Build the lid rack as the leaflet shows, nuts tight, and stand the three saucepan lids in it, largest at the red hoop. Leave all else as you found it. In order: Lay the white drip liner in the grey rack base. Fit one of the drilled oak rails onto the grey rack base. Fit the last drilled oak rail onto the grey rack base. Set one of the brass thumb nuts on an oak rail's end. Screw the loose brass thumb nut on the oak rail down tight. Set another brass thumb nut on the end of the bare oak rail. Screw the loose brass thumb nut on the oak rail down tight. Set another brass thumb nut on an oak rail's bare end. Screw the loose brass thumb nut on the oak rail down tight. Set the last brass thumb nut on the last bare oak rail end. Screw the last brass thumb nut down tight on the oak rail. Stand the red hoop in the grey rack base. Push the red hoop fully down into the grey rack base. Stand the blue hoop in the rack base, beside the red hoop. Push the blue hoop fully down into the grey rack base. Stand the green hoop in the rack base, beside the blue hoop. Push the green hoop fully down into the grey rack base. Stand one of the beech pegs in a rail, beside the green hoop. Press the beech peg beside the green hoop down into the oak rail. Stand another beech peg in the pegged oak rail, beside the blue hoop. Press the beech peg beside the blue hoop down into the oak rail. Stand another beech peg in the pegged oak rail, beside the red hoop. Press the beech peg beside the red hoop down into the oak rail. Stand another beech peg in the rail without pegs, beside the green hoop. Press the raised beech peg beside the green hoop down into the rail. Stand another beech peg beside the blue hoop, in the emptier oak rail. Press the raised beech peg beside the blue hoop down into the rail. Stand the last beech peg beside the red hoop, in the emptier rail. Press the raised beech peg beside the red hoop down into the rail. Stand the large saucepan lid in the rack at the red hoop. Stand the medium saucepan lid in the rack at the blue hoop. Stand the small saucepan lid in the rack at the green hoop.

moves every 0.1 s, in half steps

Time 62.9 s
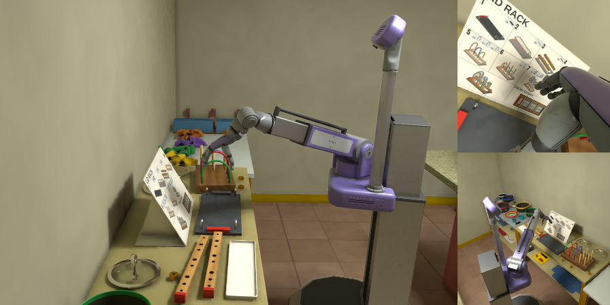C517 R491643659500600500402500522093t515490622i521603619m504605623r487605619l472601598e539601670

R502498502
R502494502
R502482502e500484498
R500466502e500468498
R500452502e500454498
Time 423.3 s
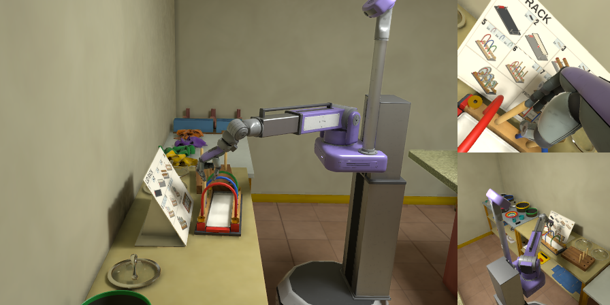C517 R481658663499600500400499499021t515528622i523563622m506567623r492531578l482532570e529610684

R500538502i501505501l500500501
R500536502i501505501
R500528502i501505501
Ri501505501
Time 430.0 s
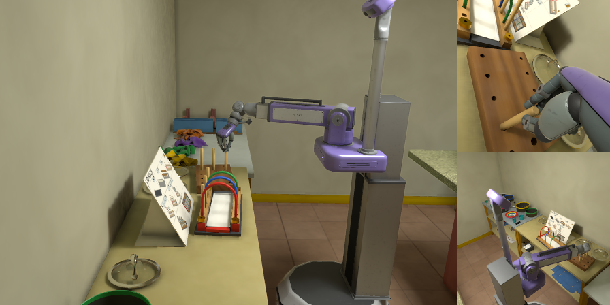C517 R500667800500600500430500428007t516537622i523560622m506559623r492530574l483531565e540618814

R502440498t500510496r500499496l501499496
R502428494500498500500t500511496r500499496l501499496
R504434466500494500500t500512496i499496499m499492497r500499496l501500496
R505454421500486500500t501514494i499495498m499491496r500499496
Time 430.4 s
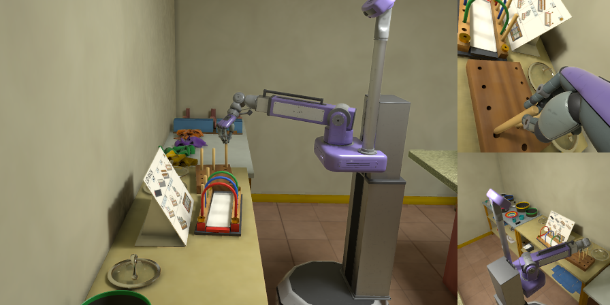C517 R500655795500600500432500427006t516538622i524559622m506559623r492529570l484530560e540607812

R508476383500480500500t501515493i499493498m499490495r500499496l500500498
R509488365500476500500t501516493r500499496l500500498
R508492361498474500500m500489495r500500496
R508494361498474500500l500501499
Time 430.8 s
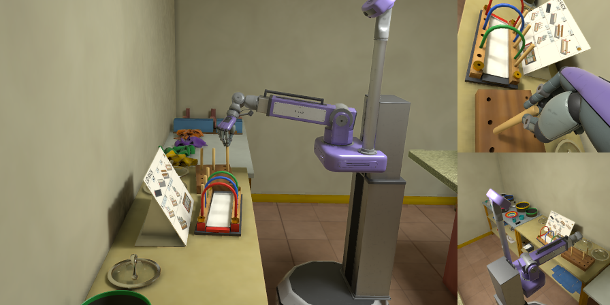C517 R501652769500600501445501416005t516538621i524559622m506559623r492528566l483530557e538605793

R509494363498476500500
R511492363498476500500
R508492361498476500500r500501498
R508494359498474500500
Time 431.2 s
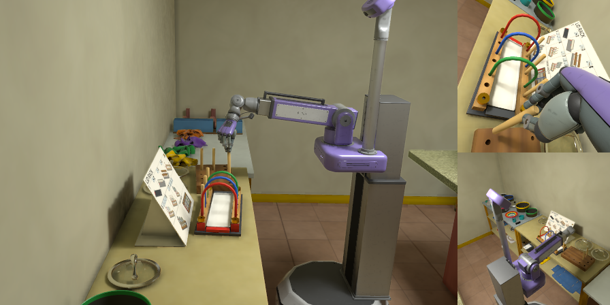C517 R503651745500600501458501409005t516538621i524559622m507559623r492528565l483531557e536603772

R509494363498476500500
R509494369498476500500
R508506391498480500500
R505526431496488500500
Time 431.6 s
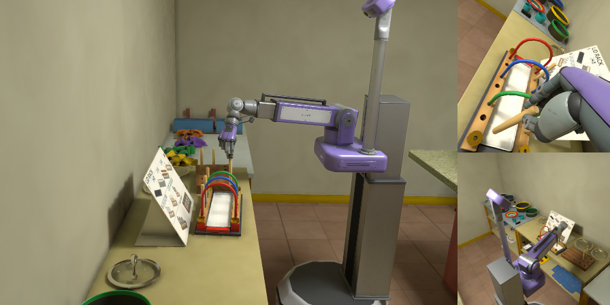C517 R504651717500600501474501404005t516538621i524559622m507559623r492529564l483531557e533603752

R502532468496494500500
R501518490
hold
hold
hold
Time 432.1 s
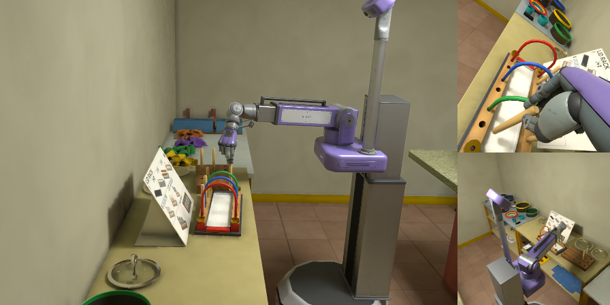C517 R504655715500600500475500403005t516538621i524559622m507559623r492529564l483531557e532607749

hold
R500498504
R500498506
hold
hold
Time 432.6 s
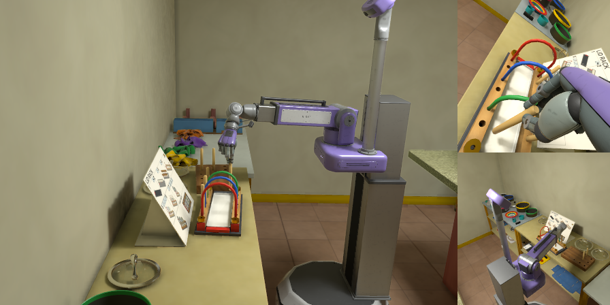C517 R504655715500600500475500403005t516538621i524559622m507559623r492529564l483531557e532607749

hold
Rt501514494m499492496r499500498
hold
hold
hold
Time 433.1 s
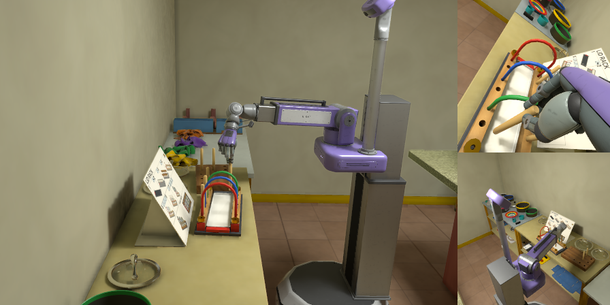C517 R504655715500600500475500403005t516538621i524559622m506559623r492529564l483531557e532607749

Rt500514494
Rm500492497
hold
hold
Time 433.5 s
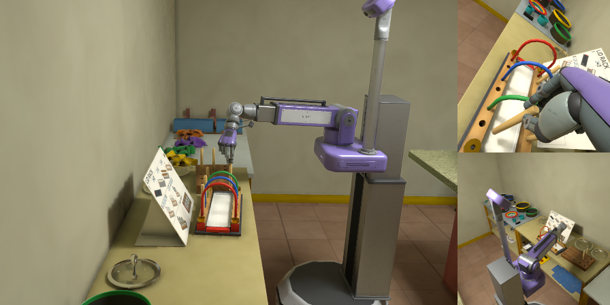C517 R504655715500600500475500403006t516538621i524559622m507559623r492529564l483531557e532607749

hold
R520502499498500502500
R538508493496500502500
R550510493494500504500
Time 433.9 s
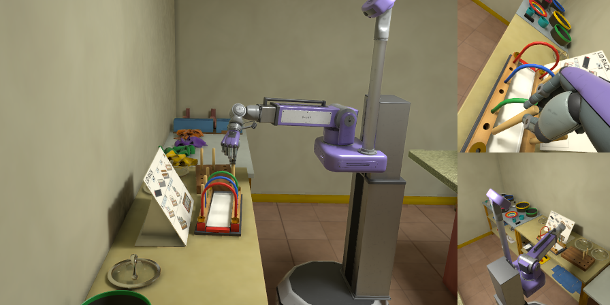C517 R507656714499600499475499403006t516538621i524559622m507560623r492529564l483531557e536608749

R544510493
R528506496
R512502499498500500500
R502498502
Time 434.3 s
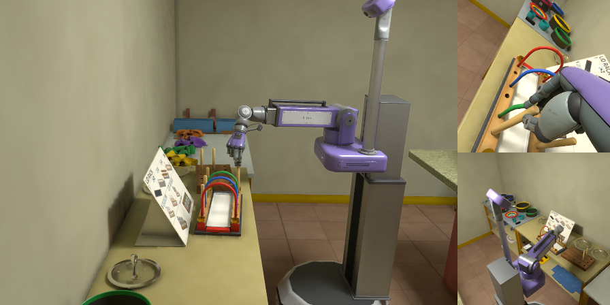C517 R513657713497600497475496403006t516538621i524559622m507560623r492529564l483531557e542610749

hold
hold
R500502504
R498508504
R498508504
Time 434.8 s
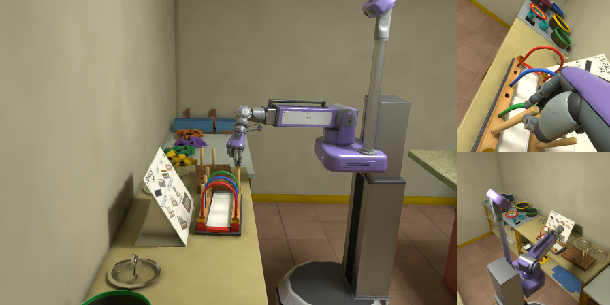C517 R513658713497600496475496403006t516538621i524559622m507560623r492529564l483531557e542610750

R498506502
R500502500
R500502500
R500504500
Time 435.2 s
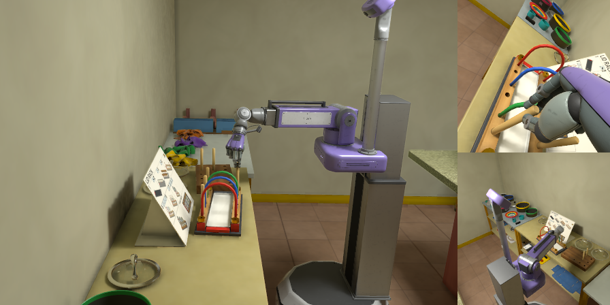C517 R513659713497600496475496403006t516538621i524559622m507560623r492529564l483531557e541611749

R500504502
R500506502
R502506502
R502506502
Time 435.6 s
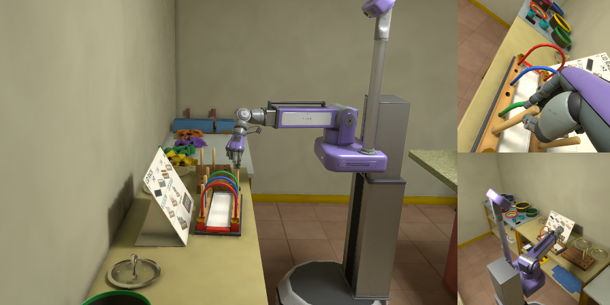C517 R512660713497600496475496403005t516539621i524559622m507560623r492529564l483531557e541612749

hold
hold
R500502504t502510496i499495499m500494498r500500499
R500496504t500503499i500498500m500498499
R500472504504500498500t500499500i500501500m500501500r499500500l499500500
